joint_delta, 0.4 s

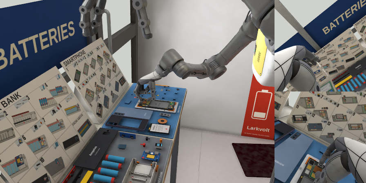R joints 26 25 -49 116 7 -84 66, 571 -55 890, 2 18 -98, 100 0 2, 10, tips 17 32 122, 18 71 124, 7 47 75, -11 44 67. L joints 16 94 27 117 94 -94 33, 483 506 1346, 0 0 -100, -100 0 0, 104, tips 9 10 133, 25 -112 135, 6 -113 135, -11 -113 131. Torso joints 792. Base. Camera 299 1016 1464, 25 -87 -43, -96 -27 -1

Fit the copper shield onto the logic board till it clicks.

R497515514516515495492499t500500500i501499500m500500504r500499503 B500500500
